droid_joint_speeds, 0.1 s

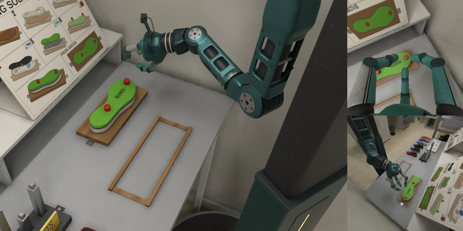R joints -1 -7 106 60 -52 81, 507 109 198, 67 17 -72, -21 -89 -41, 35, tips 0 -26 152, 22 13 152, -22 13 153. Torso joints 836. Base. Camera -366 593 934, 57 -43 -71, -54 -84 8

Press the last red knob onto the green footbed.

[0.18, -0.26, 0.06, 0.65, -0.05, -1.01, 0.76, 0.000, 0.000, 0.000, 0.000, 0.000, 0.000, 0.000, 0.000, 0.000, 0.000, 0.000, 0.000, 0.00]
